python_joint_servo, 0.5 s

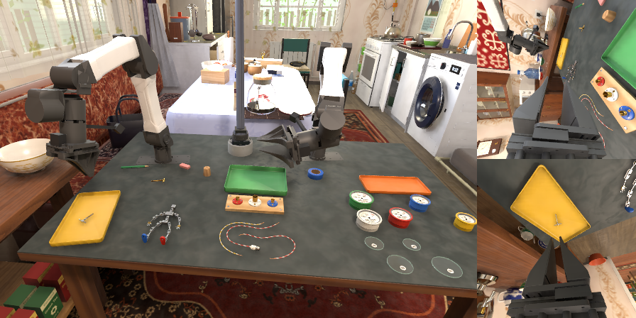R joints -24 8 94 63 90 3, 363 -432 129, 25 -11 -96, 45 89 1, 12. L joints 17 3 123 4 21 54, 323 38 186, -2 -97 -23, -3 23 -97, 30. Camera 1042 -73 527, -88 6 -47, 6 100 1
right.servo_j([-0.416, 0.132, 1.641, 1.094, 1.573, 0.048])
right.gripper.move(0.012)
left.servo_j([0.302, 0.057, 2.149, 0.063, 0.366, 0.943])
left.gripper.move(0.030)

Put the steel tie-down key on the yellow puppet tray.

finish()
